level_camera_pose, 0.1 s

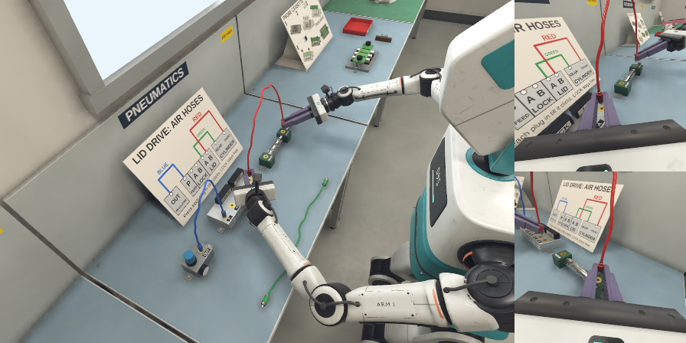R 60 848 1009, -92 36 -13, -13 0 99, 14. L -83 843 738, -16 37 92, 98 0 17, 14. Base. Camera 932, -5 75 66, 100 7 0
R515712502408536487487500599014 L479711435484537592598500517014 B500500500

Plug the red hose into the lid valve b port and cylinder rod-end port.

R515712502408536488487500599000 L479713435484537591598500518000
